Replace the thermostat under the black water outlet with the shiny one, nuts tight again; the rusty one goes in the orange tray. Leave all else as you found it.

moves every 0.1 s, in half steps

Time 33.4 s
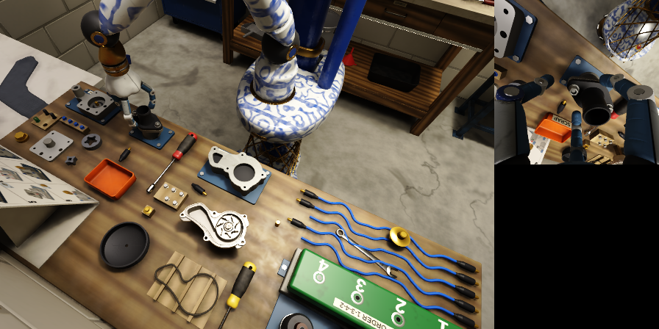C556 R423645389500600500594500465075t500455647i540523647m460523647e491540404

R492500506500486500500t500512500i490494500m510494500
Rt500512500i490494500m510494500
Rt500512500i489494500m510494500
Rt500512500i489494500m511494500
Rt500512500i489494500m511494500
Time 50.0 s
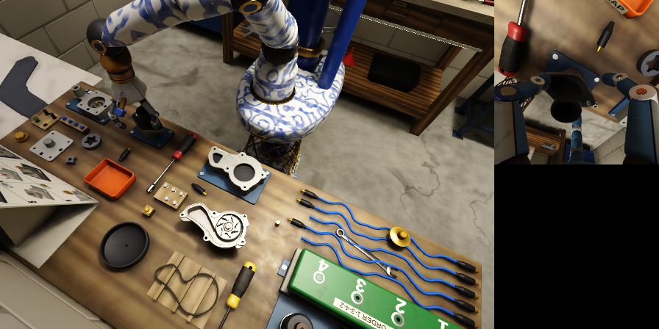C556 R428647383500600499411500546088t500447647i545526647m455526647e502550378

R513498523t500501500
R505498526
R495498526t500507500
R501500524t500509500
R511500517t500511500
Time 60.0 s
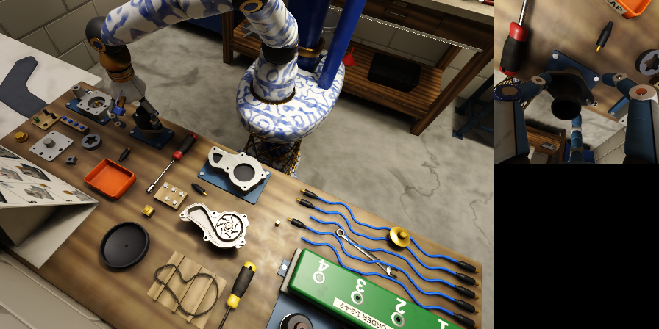C556 R428646383500600499411500546088t500448647i545526647m455526647e502549379

R515500525
R509500526
R503498522t500506500
R509498514t500508500
R520500509t500508499
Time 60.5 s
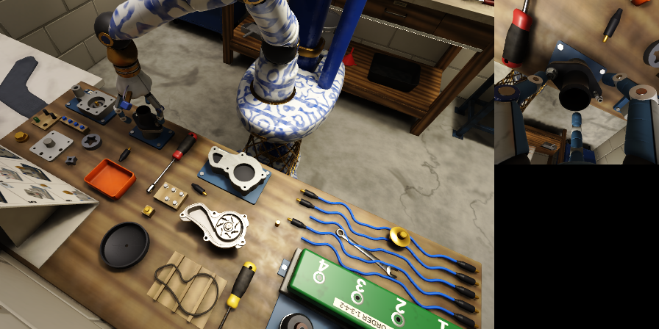C556 R431646388500600499411500546089t500445647i545526647m455526647e503547381

R525500489t500506499
R521500471t500500499
R513500475t500498501
Rt500497501
hold
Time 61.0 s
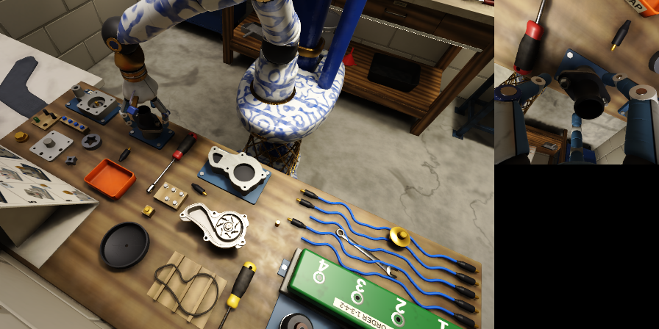C556 R435646384500600500411500545088t500448647i545526647m455526647e507546380

hold
R512498491500486500500t500503500i498499500m502498500e512498497
R525498481500474500500t500508500i493496500m507496500e522492501
R525498481500470500500t500512500i490494500m510494500
R517500487500472500500t500512500i490494500m510494500
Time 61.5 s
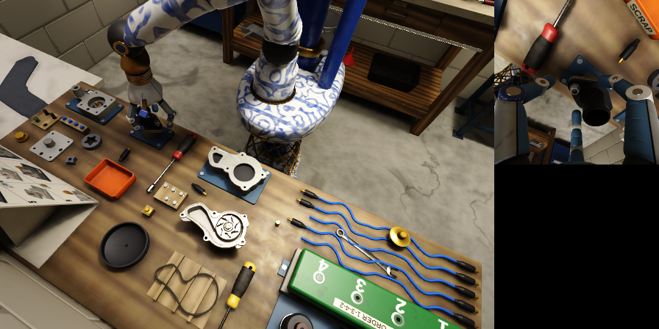C556 R439645381500600500405500531075t500455647i540523647m460523647e511544381

R508500492500484500500t500512500i489494500m510494500
Rt500512500i489494500m510494500
Rt500513500i489494500m511494500
R500500502500500498500t500513500i489494500m511494500
Rt500513500i489494500m511494500
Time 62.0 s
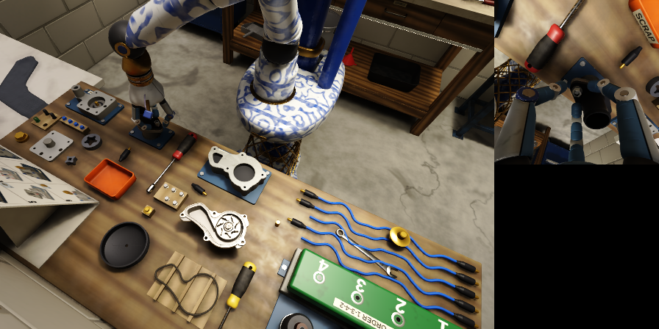C556 R440646380500600500403500524035t500476647i523513647m477513647e511544381

Rt500513500i489494500m511494500
Ri489493500m511494500
Rt500506500i495497500m507496500
Rt500504499i494497499m505497499
Rt500504498i496497498m503498498
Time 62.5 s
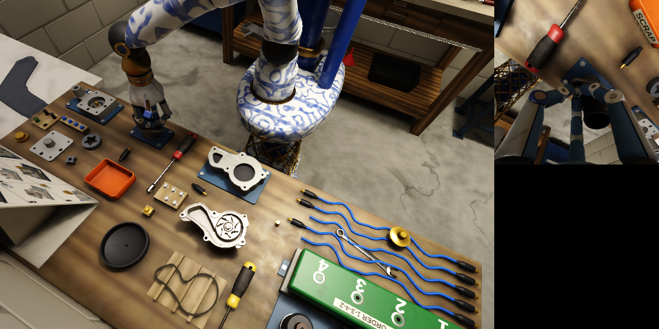C556 R440646380501600500403501524011t500487647i512507647m489507647e511544381

Rt500507496i491494494m507496495
Rt500509496i489493494m509495495
Rt500510495i488493493m510494494
Rt500511494i486492492m511493493
Rt500511494
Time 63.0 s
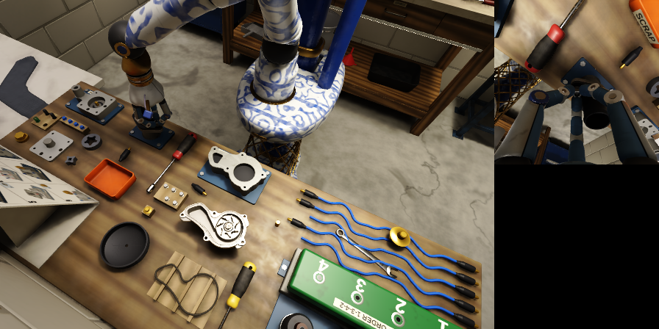C556 R440646380501600500403501524008t500489646i511507646m490506645e511544381

hold
Rm511494494
hold
hold
R498498500
hold
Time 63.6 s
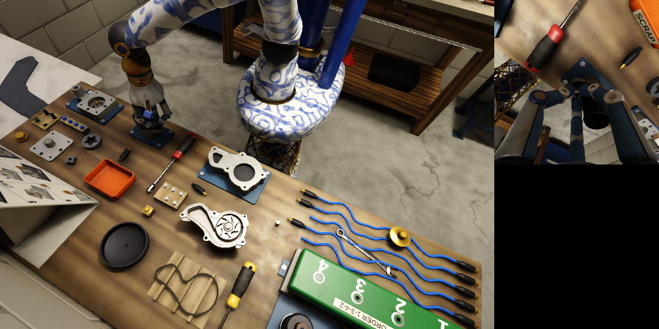C556 R440645380501600500403501524008t500489646i511506646m490506645e511544381

Rt500512494i485491491m512493493
R500496500t500513493i484490489m514492492
R500494500t500515492i482489488m515491490
R500492500t500513493i484490490m513492492
R498490500t500511494i487492492m511494494
